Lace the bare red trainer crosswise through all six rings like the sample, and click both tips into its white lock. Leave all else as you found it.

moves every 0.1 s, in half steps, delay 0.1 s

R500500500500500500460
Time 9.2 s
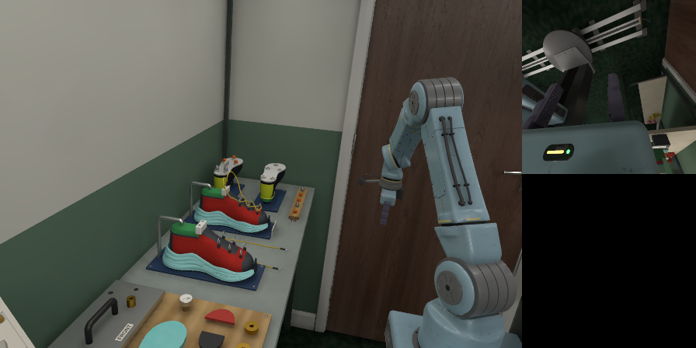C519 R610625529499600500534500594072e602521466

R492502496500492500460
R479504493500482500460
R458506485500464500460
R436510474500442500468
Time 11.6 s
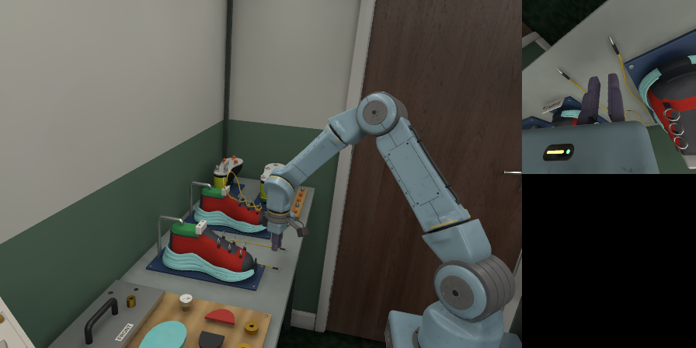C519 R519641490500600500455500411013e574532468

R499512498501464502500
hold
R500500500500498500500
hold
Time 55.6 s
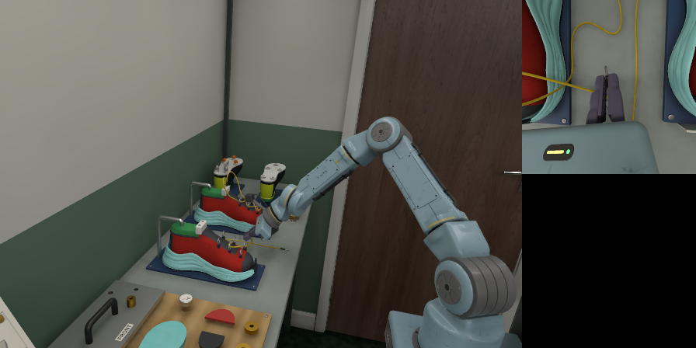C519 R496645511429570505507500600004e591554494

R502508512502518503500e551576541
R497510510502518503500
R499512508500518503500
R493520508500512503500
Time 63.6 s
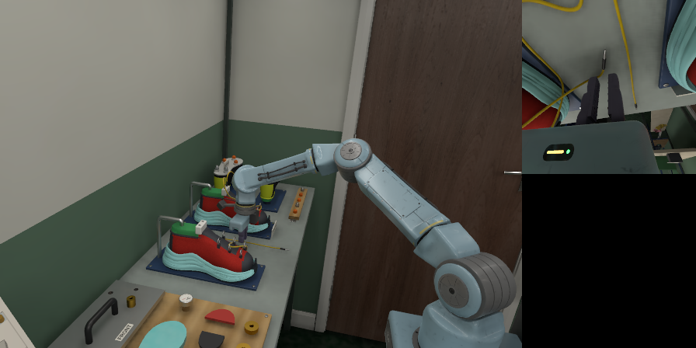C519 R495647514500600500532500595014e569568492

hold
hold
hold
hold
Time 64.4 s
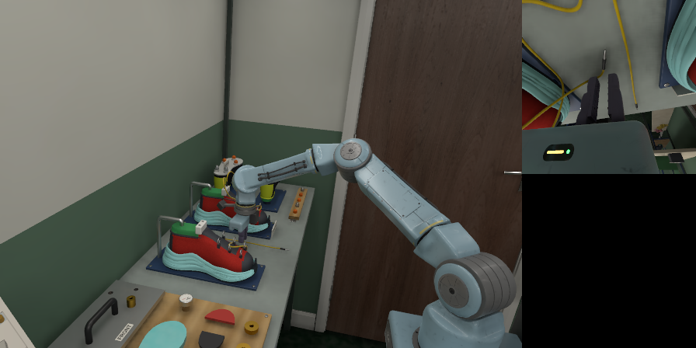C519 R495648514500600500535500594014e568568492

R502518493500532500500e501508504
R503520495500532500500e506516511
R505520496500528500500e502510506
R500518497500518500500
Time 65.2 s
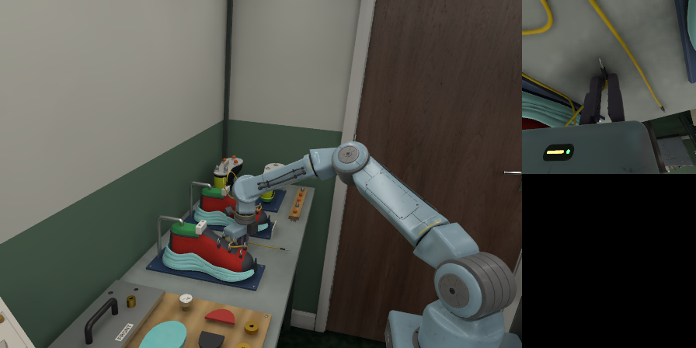C519 R496654512500600500562500579006e568570492

hold
hold
hold
R501492502498490501500
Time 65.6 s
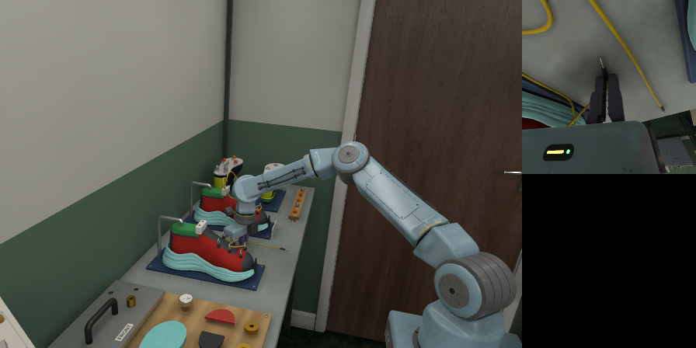C519 R496654512500600500562500579004e568570492

R500478500496478501500
R499460496491464502500
R497448490488454502500
R497442477489452499500e508498504
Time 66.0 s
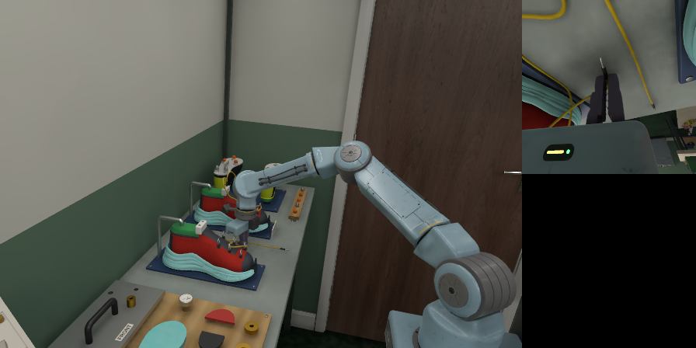C519 R496650512499600496548504587004e570570493

R494440464488450497500e505504503
R495438455488448497500e497498500
R496438453488450497500e491488492
R493438447488450494500e485484484
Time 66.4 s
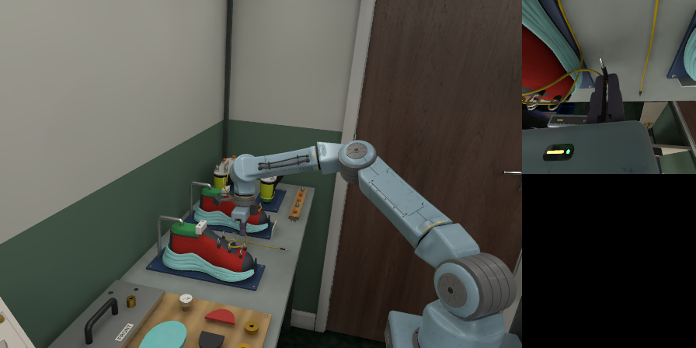C519 R495636505503599488513512598004e571569494

R491444443489452496500
R486462440492464496500
R481484441493478498500e477500487
R485506461e486512498
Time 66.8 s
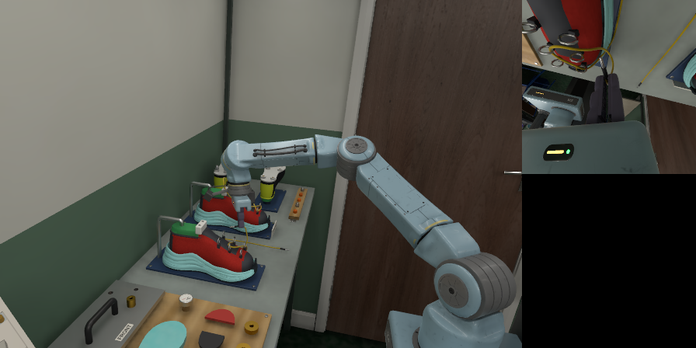C519 R493625493511598482480519596004e568565490

R496518485500498500500e495514504
R499514496
hold
hold
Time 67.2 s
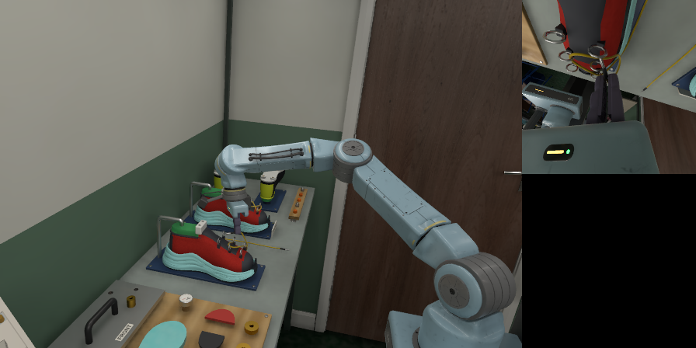C519 R491627488512598482475521595004e566568490

R501500502
hold
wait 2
R496498498500498497500
R492498496502498493500
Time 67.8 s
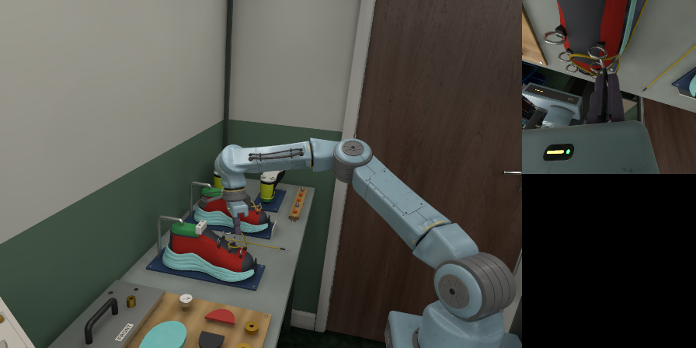C519 R491627488512598482475521595004e566568490

R488500494
R486502496500500497500e481512495
R485502497499502498500e485516497
R483502495500504500500e486512496
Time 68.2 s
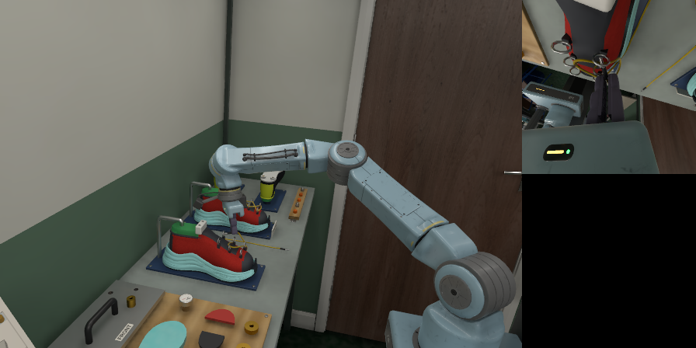C519 R488627487516597483476521595004e562569488

R487502493499514506500
R489502493499524508500
R492502496497528510500
R492504496499530508500
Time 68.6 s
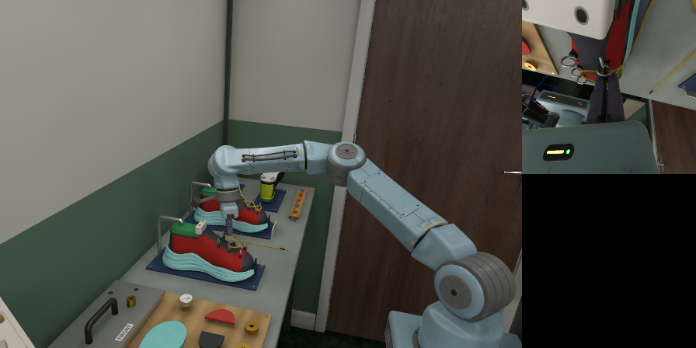C519 R486627486510598480487521597004e561570488

R495506497499530506500
R498506497500528503510e510504510
R499504498500516500508
hold
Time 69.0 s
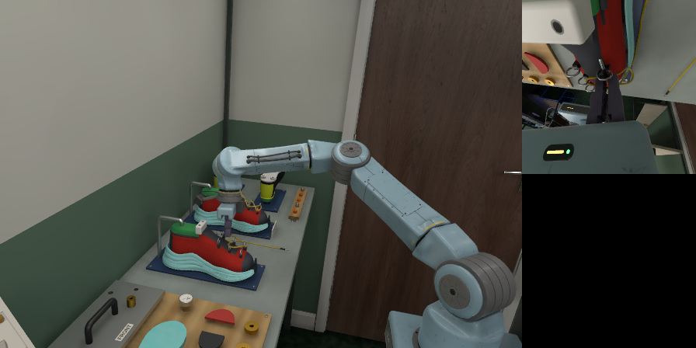C519 R485628485502598479507521597008e564569490

hold
R500500500500500500500
R501502502501502504500
R504504502501502507486
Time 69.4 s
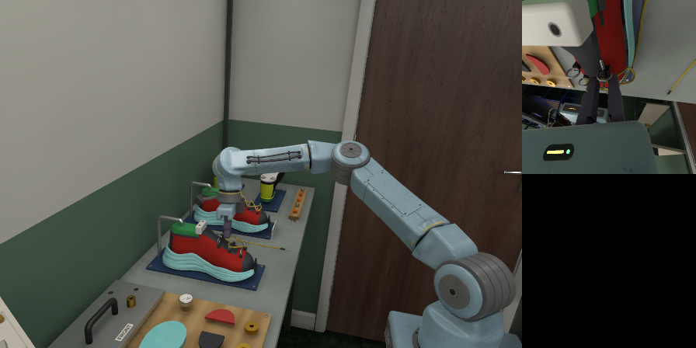C519 R484628485502598479508521597014e564569490

R504504502499502506500
R500502500
hold
hold
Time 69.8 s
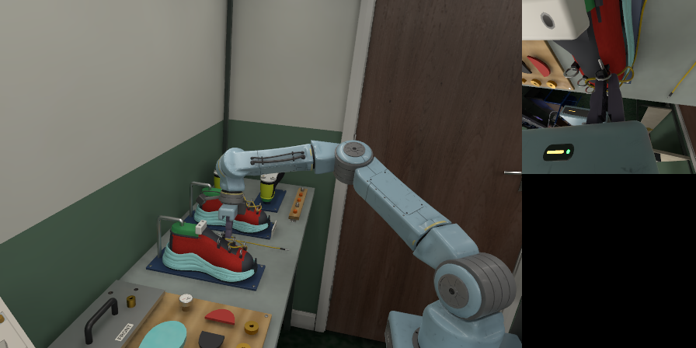C519 R485629485498598479508521597004e567569491

hold
hold
R497500500
R496498501
R497498500
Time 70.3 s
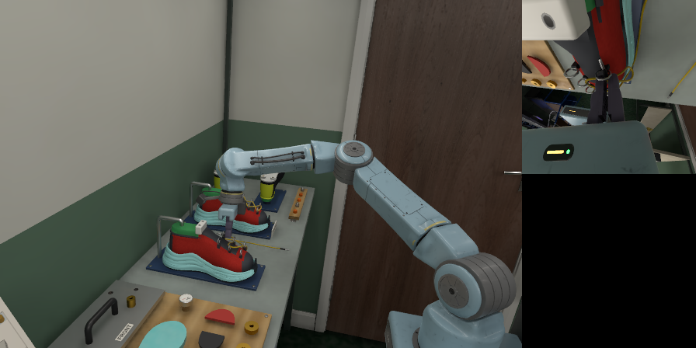C519 R485629485498598479508521597004e567569491

R497498500500500500510
R497500500500500500508
hold
hold
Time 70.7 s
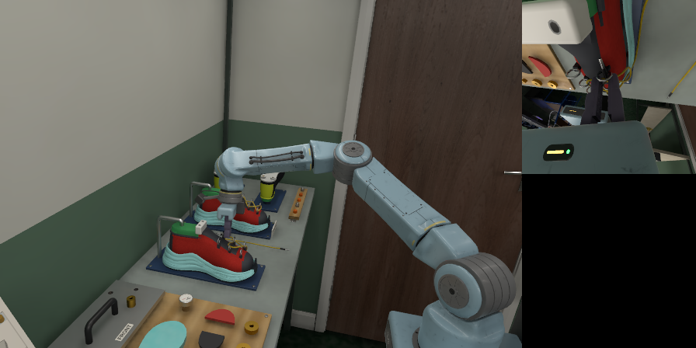C519 R484628485499598479508521597014e566569491

R500500500
R501492504
R502482506501500502500
R503476508501500504500
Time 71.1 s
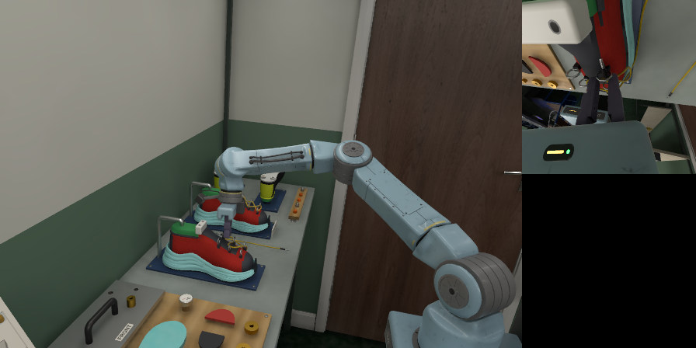C519 R484628485499598479508521597014e566569491

R502474506501500507500
R498480504501500507500
R494488502501500504500
R494496502
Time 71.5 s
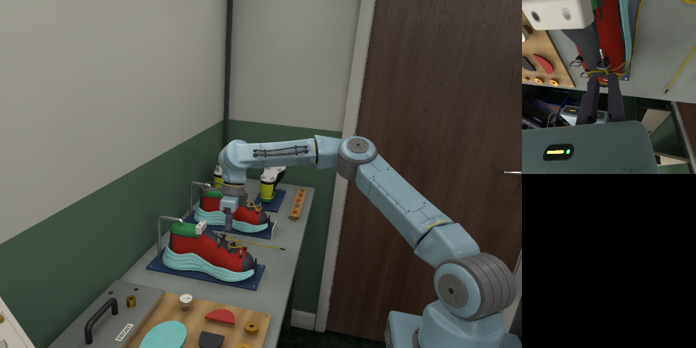C519 R485623486494598479507521598014e569566491

hold
hold
hold
R493498501499504506500
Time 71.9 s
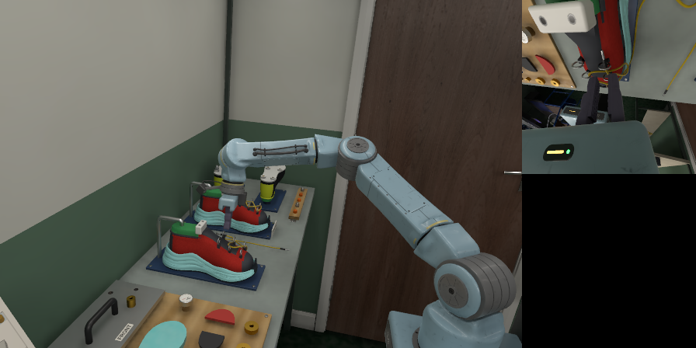C519 R484622487494598480507521598014e568566491

R483496501500508510500
R480500501502510512500e506508508
R479506499502508512500
R487514500501506507500
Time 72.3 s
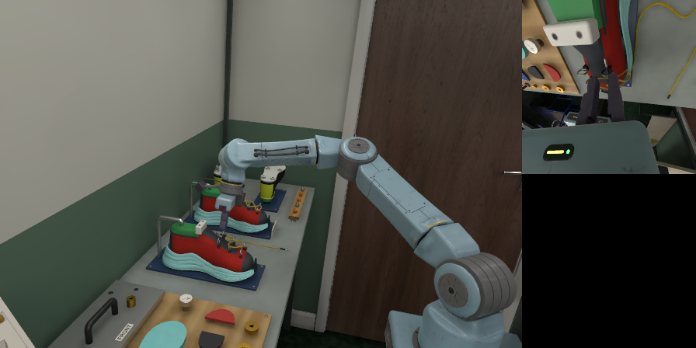C519 R480622487486597481511521597014e569567492

R495522497
R496524495
R496522495
R498516497
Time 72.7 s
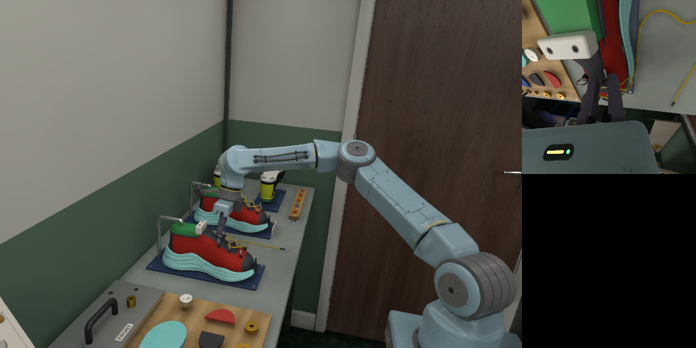C519 R479626486484597481513521597014e569569493

R499510498
R499506498
R499506498
R499506498500500500486
hold
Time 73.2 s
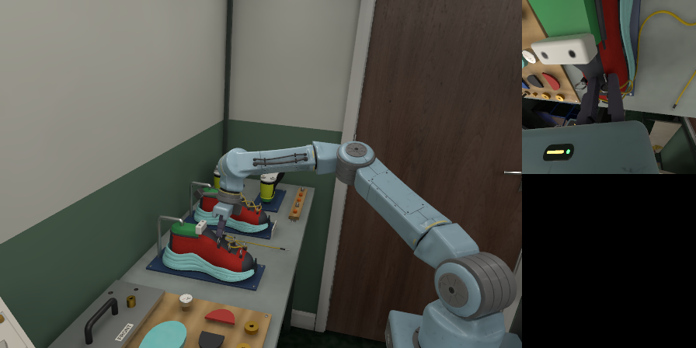C519 R479628486483597481513521597014e569570493

hold
hold
hold
hold
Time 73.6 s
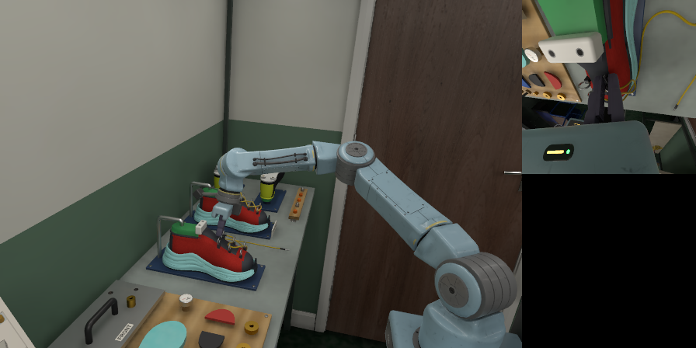C519 R479627485483597480512522597005e568570493

R499510508503500500500
R496506508504502512500
R493500508507502525500
R491494505509502534500
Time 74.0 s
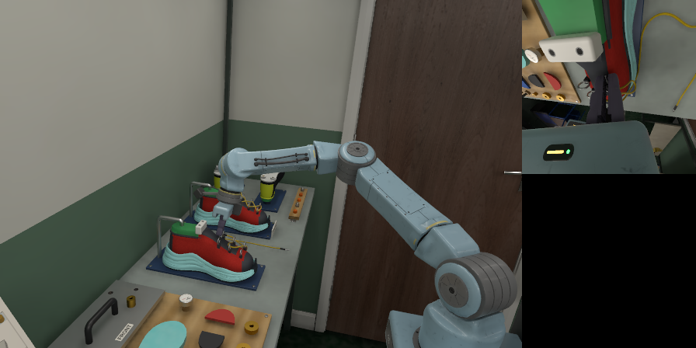C519 R478627485479596482511521597004e570570494

R492492499510504535500e549502523
R494490502510506533500
R494490502510506528500
R491492502507504522500
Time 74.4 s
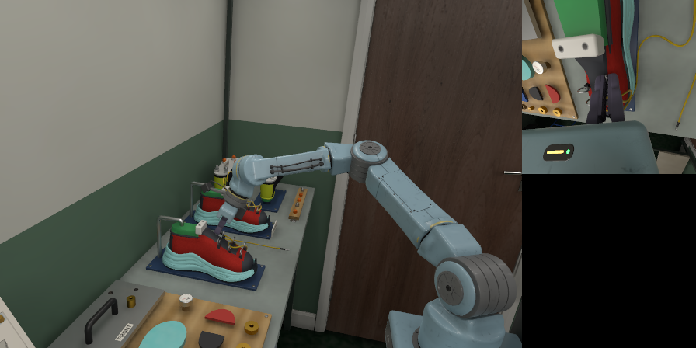C519 R477626486456589490510516598004e580570498

R491492502505502519500
R490490503505502516500
R492488503507504515500
R494484502505504516500
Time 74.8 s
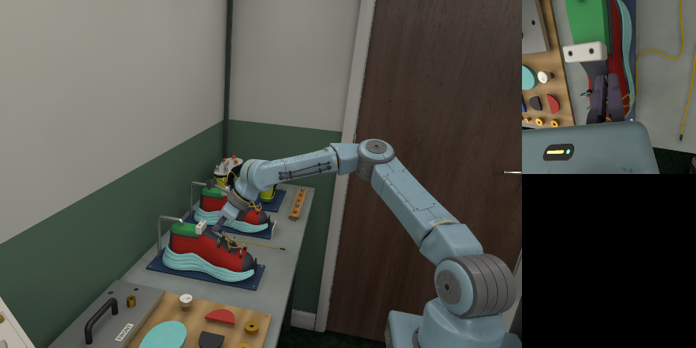C519 R475624486443582495510513599004e584569499

R496482501505504519500
R497486500504502512500
hold
hold
